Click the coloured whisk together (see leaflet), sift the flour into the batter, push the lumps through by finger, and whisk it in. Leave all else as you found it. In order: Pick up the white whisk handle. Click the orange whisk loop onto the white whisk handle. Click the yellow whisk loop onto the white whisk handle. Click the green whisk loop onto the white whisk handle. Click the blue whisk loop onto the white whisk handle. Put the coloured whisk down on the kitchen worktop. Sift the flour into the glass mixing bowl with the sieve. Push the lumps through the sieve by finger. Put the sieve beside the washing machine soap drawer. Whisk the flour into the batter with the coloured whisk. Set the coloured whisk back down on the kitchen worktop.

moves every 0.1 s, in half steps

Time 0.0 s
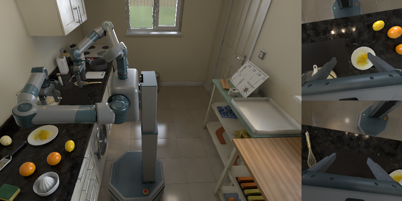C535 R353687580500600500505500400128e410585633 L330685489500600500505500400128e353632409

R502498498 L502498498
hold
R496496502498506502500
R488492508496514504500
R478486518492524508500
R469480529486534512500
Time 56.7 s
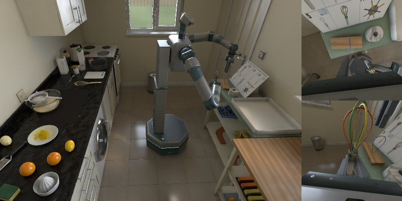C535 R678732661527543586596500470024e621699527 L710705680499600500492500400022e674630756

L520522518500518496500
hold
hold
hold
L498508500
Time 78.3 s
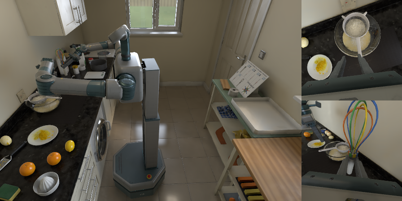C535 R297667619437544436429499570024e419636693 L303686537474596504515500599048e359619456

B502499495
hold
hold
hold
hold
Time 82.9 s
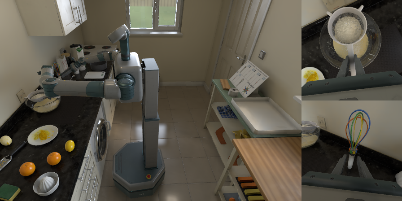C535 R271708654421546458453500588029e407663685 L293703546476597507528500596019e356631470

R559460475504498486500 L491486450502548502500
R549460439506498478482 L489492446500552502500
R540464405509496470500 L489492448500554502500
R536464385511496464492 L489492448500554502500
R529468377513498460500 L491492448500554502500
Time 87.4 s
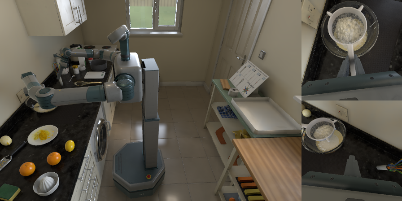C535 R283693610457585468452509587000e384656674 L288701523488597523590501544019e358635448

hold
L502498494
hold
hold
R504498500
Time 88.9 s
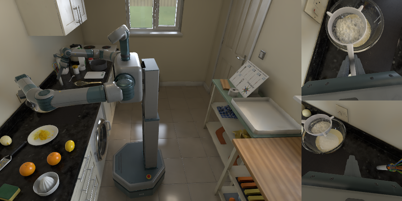C535 R283693609457585468452509587000e384656674 L286701518489596524590499544019e359636445

L534496573
L466494413
L481496444
L544502581
L525500545
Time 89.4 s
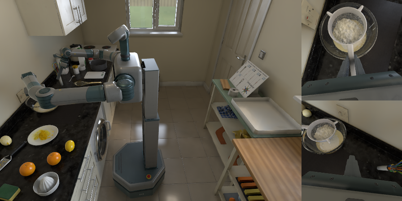C535 R283693608457585468452509587000e384656674 L290701528489597523590500544019e358635449

L464494411
L483494452
L546498589
L527498547
L464494407
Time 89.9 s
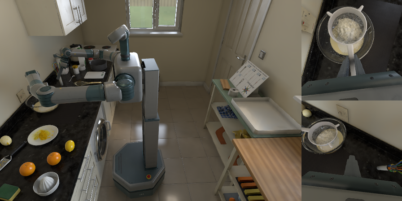C535 R283694610457585468452509587000e384656674 L289701527488597521590501543019e357634452

L481494448
L544500587
L525498547
L464494409
L483494450
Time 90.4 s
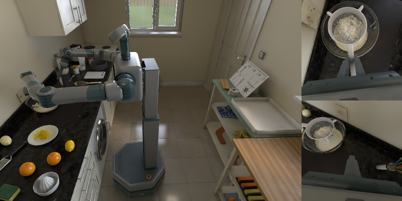C535 R284694611457584468452509587000e384656674 L286700518489597522590501544019e358635448

L546500587
L525498547
L464494407
L481494450
Re494506494 L546500587e491496552
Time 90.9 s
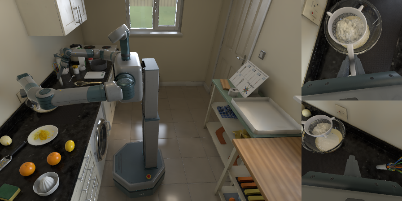C535 R283694610457585468452509587000e384656674 L287701520489596524590499544019e359635446

Re496498498 L525498547
L464494407
L481494450
L546500587
L525500547
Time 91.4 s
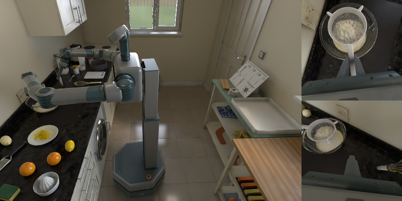C535 R283693609457585468452509587000e384655675 L289701524489596524590499544019e358635450

L464494407
L481494450
L546500587
L527500547
L464494407
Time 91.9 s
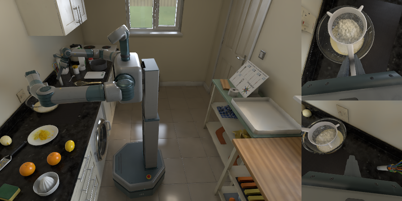C535 R283694610457585468452509587000e384655674 L289701527488597522590501543019e357634452

L481494450
L544498587
L525498547
L464494407
L483496450
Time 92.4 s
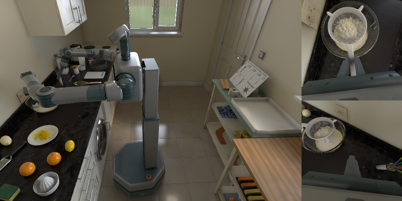C535 R284694611457584468452509587000e384655674 L286700518489597522590501544019e358634448

L546500587
L525498547
L464494409
L483494450
L546500587e489496552
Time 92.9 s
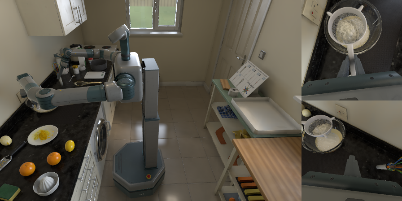C535 R283694611457584468452509587000e384655675 L286701517489597523590500544019e359635446

L525498547
L460494397
L455494383
L506500490
L533500567
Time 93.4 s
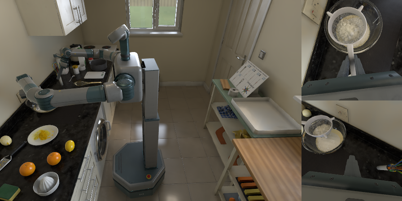C535 R283693609457585468452509587000e384655675 L285701516489596524590499544019e359635445

L527496559
hold
hold
hold
hold
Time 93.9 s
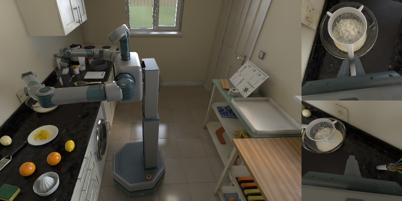C535 R283694610457585468452509587000e384655675 L288701523489597523590500544019e358634448

hold
hold
hold
hold
hold
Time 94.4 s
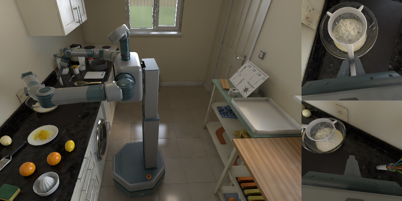C535 R283694610457585468452509587000e384655675 L288701524489597523590500544019e358634448

hold
L475496433
L460496399
L508496514
L567498651
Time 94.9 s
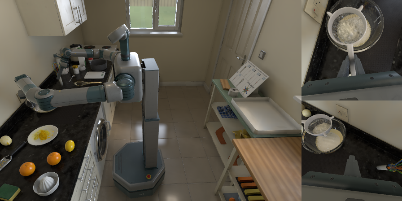C535 R283694610457585468452509587000e384655675 L284701514489597524590499544019e359635445

L534496573
L466494413
L481496444
L544500581
L525498545
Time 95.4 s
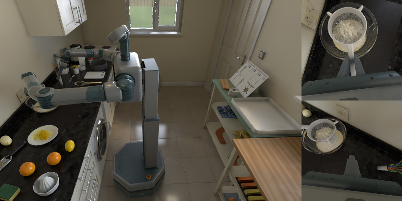C535 R283693608457585468452509587000e384655675 L290701528489597524590500544019e358635449

L464494411
L483494452
L546500589
L525498547
L464494407
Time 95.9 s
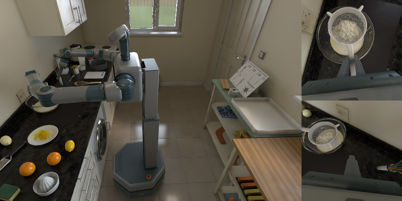C535 R283694610457585468452509587000e384655674 L289701527488597522590501543019e357634452

L483494448
L546500587
L525498547
L464494409
Re494502496 L481494450e504498480
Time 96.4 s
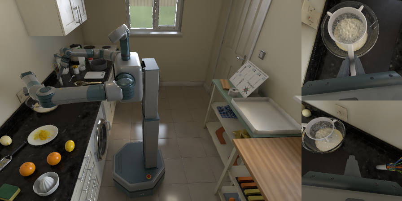C535 R283694611457584468452509587000e384655674 L288700523488597522590501543019e358635448

L544500587
L525498545
L464494407
L483496450
L546500587
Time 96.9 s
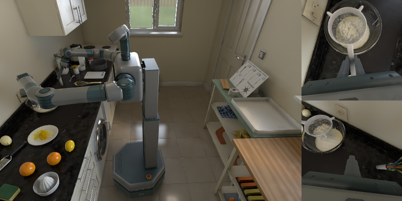C535 R283694610457585468452509587000e384655675 L287701520489596524590499544019e359634446

L525500545
L464494407
L481496450
L546500589
L525500547
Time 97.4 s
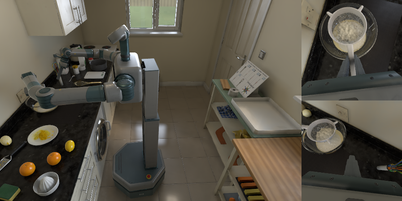C535 R283693609457585468452509587000e384655675 L290701529489597524590500544019e358635449

L464494407
L481494450
L546500587
L527500547
L464494407
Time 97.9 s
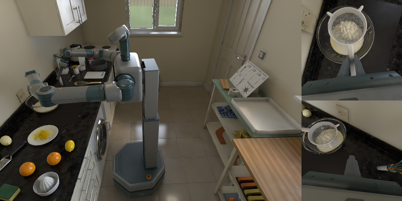C535 R283694610457585468452509587000e384655674 L289701527488597522590501544019e357634452

L481494450
L544500587
L525500547
L464494407
L483494450e502500478
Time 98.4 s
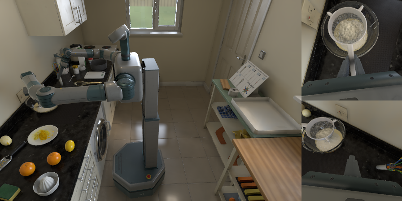C535 R283694611457584468452509587000e384655675 L287700523488597522590501543019e358635448

L546500587e489496554
L525500547
L464496407
L483494450
L546500587
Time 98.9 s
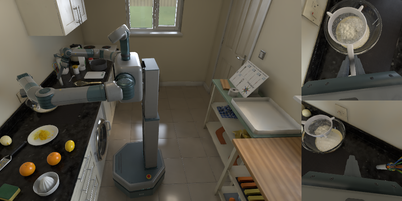C535 R283694611457584468452509587000e384655675 L286701518489597523590500544019e359634446

L525500545
L458494397
L456494385
L506500492
L535500565
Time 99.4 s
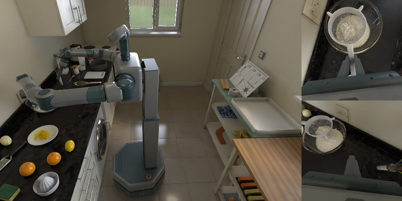C535 R283693609457585468452509587000e384655675 L286701518489596524590500544019e359635445

L527494557
hold
hold
hold
hold
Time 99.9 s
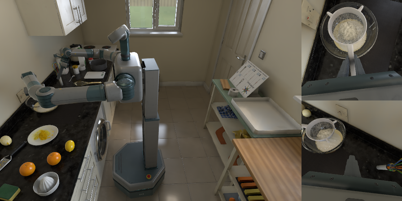C535 R283694610457585468452509587000e384655675 L288701523489597523590500544019e358634448

hold
hold
hold
hold
hold
